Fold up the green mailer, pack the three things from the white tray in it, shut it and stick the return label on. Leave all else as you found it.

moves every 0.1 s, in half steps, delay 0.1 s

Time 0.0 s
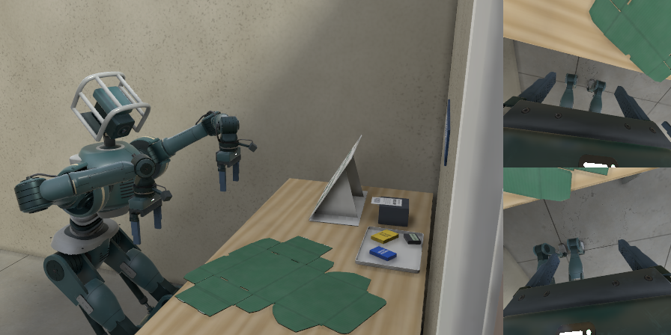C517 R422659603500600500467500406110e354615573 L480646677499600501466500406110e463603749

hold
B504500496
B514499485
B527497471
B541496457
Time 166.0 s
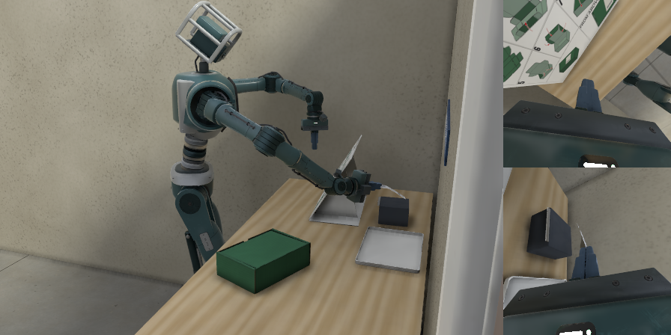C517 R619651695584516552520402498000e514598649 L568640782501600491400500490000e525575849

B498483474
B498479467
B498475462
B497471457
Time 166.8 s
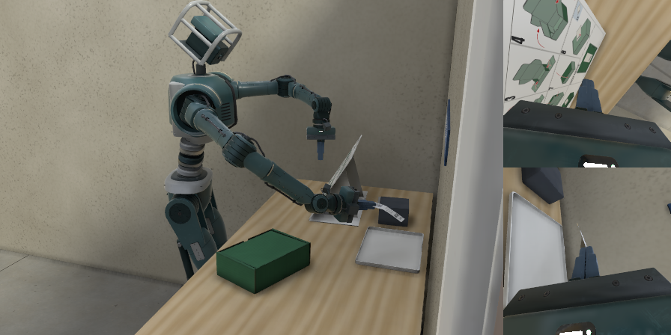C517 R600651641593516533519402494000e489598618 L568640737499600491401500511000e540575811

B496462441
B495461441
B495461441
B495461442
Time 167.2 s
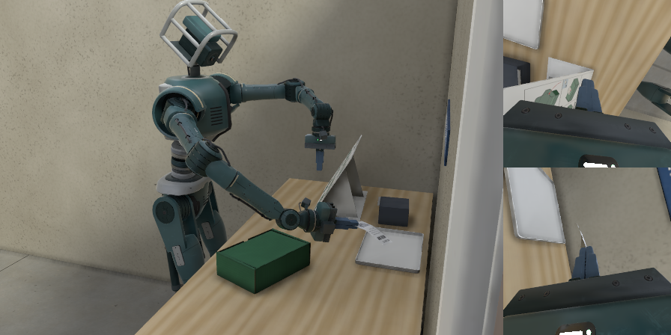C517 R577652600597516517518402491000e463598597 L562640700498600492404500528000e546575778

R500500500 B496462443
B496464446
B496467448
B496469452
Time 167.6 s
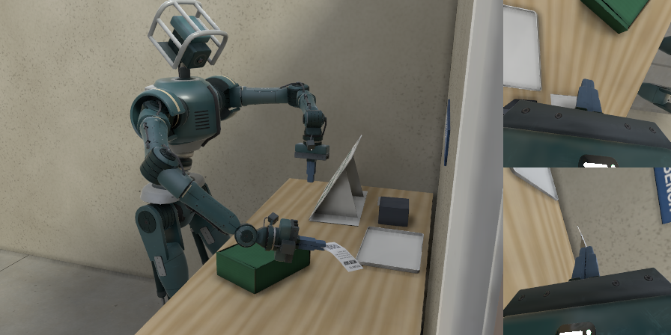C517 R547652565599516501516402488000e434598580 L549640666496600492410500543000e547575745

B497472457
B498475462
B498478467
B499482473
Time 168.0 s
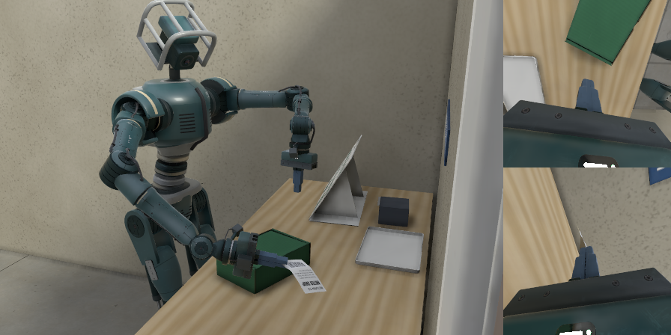C517 R520651541598516488514402486000e411598571 L535640641495600493416500554000e544575720

B499487480
B499491487
B500496494
hold
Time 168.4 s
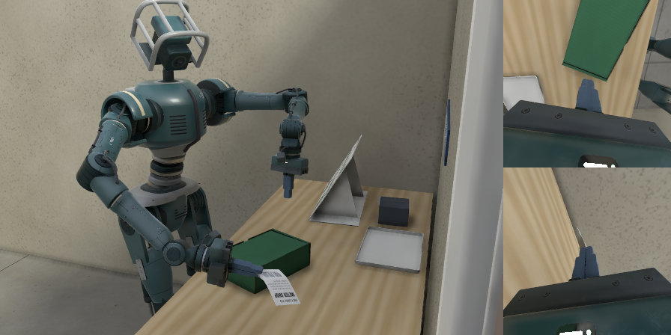C517 R506652531597516482513402485000e399598568 L528640630495600493420500560000e541575708

hold
hold
hold
R495500540500496500500 L499506493500502500500
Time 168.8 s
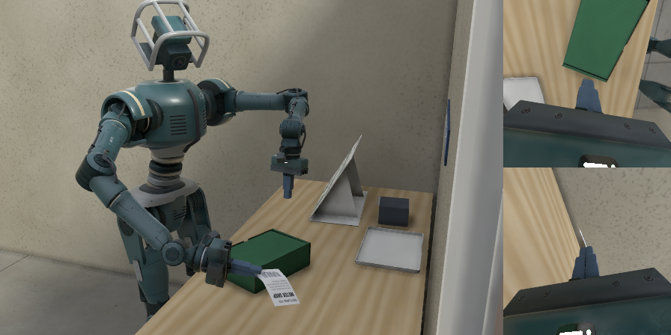C517 R506651531597516482513402485000e398598568 L528640630495600493420500560000e541575708

R492500580502494501500 L499514488500504500500
R490500608502492501500 L497520483500506500500
R488500616502490501500 L496522480500506500500
R487502619502488501500 L496526476500506500500
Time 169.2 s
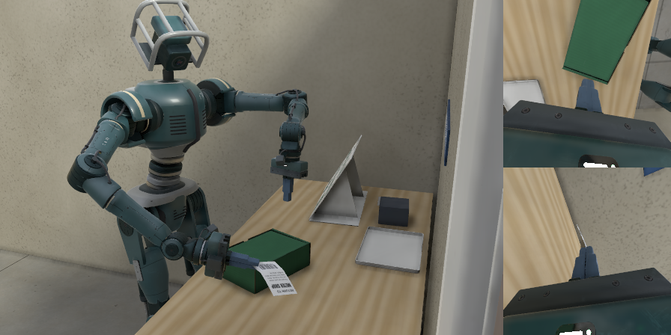C517 R505651544597516485514402485000e392599568 L527642628495600493421500562000e540576705

R488500618502488501500 L498526475500508500500
R488500618502490501500 L497528474500508500500
R489500618503490499500e489506504 L496528476500508500500
R490500617503490499500 L496526476501506498500
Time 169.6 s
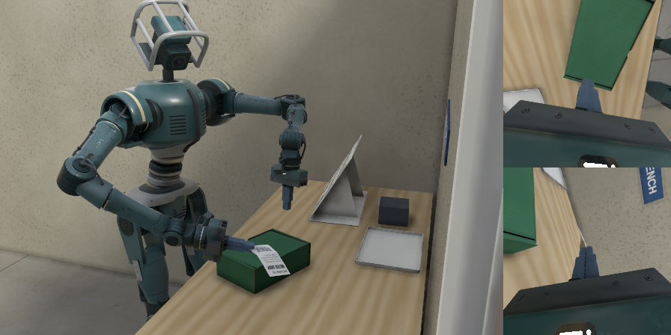C517 R502651569598518493516403484000e385601570 L527648622494600493425500566000e538580700

R490498617502488501500 L497526474500506500500
R488500618502488501500 L497524477500506500500
R487502615502490501500 L498520481498506499500
R488500607502490501500e521516503 L498518486498506499500
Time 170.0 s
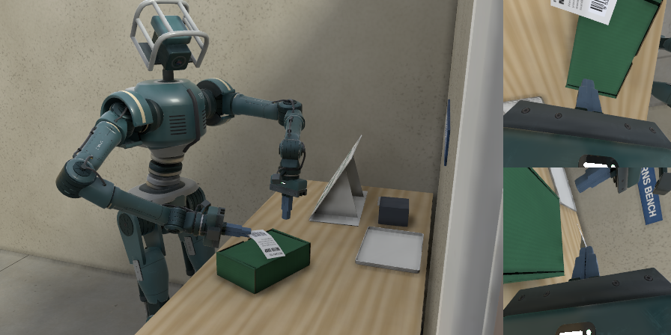C517 R499651593598518500518403484000e384603571 L526653617494600494428499569000e535584694

R491500591502492501500 L500514487500504500500
R495500553500494500500 L500508491
R499500522
hold
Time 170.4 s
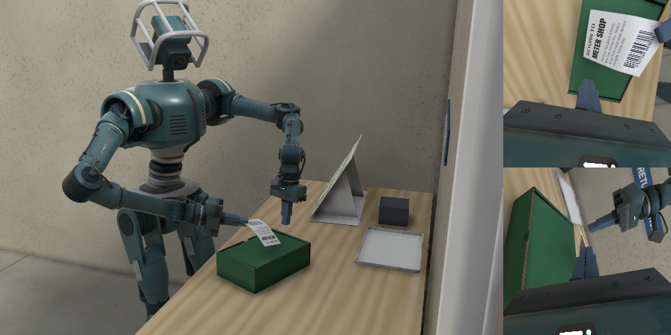C517 R498652611598519506519403484000e388607571 L525656615493600494430500571000e533586691

hold
hold
hold
hold
R500528500
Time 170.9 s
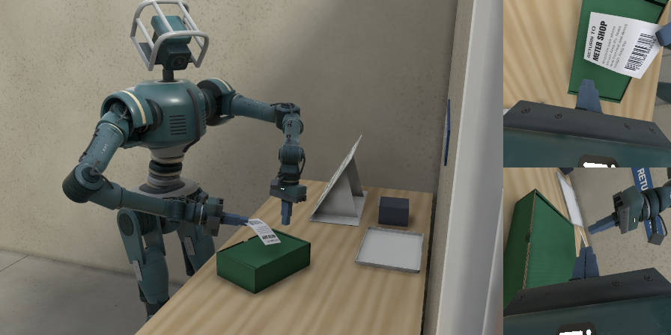C517 R498652612598518506519403484000e388607571 L525656615494600494430500571000e533586692

R501552503500498500500 L497502497
R497558505 L483516485
R492548503 L465532471
R489540504 L454544461
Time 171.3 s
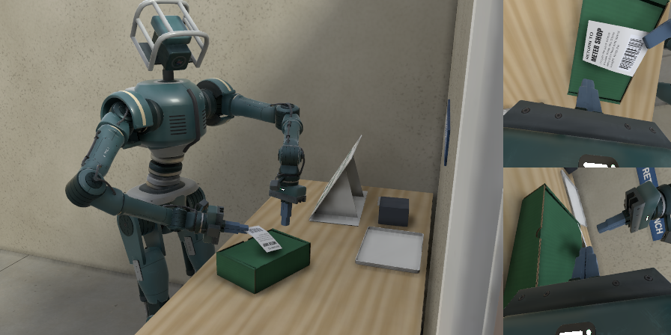C517 R498660612598518507519403484000e389611573 L524657614494600494430500571000e532586690

R489536504e506512505 L455546459500498500500e461522456
R491530505 L462546467
R492526503 L472542474
R495516502 L480542482
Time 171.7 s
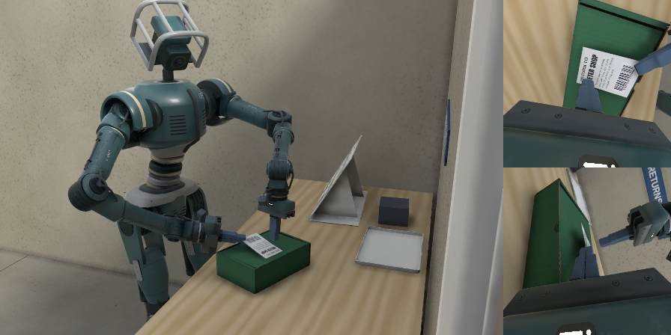C517 R496667613598518507519403484000e390614574 L515667606493600494429500571000e524592681

L486540487
L493536492
R500500500500500500514 L499530497
L502522501
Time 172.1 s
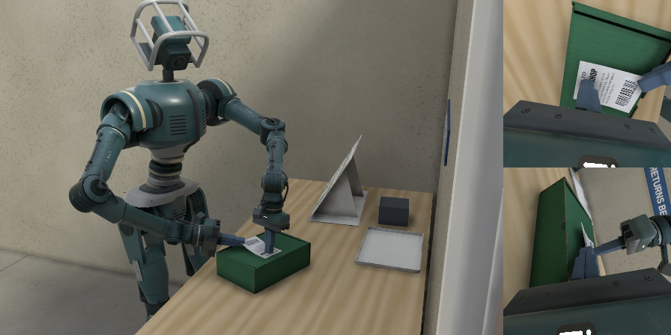C517 R495669613598518507519403484000e391615575 L512674603493600494429499571000e518597678

hold
R500502500 L502522501500500500500
R498500499
R486500507
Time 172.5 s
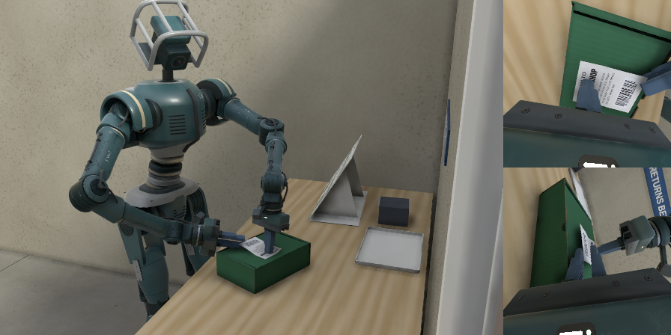C517 R495669613598518507519403484014e391615575 L512675603494600494429500571000e518597678

R470500517
R459500516
R454496509
R445488481
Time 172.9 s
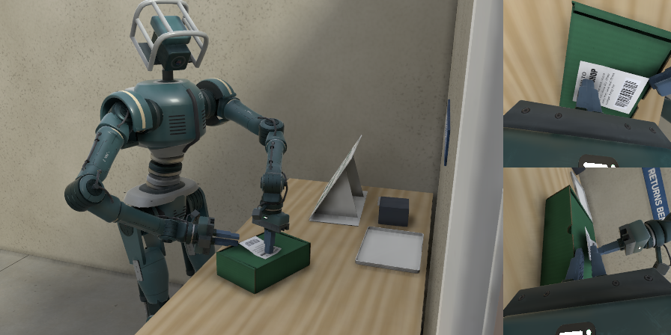C517 R489669616598518507519403484014e387615575 L512675603494600494429500571000e518597678

R438480458
R440478448
R452480456
R473490472
